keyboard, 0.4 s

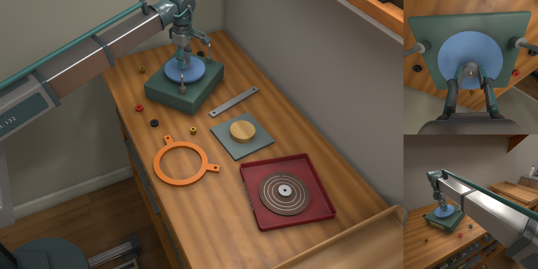R -70 785 1056, 0 100 0, -47 0 -88, 31. Base. Camera 916, -1 75 66, 100 1 0

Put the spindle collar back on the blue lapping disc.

> z13
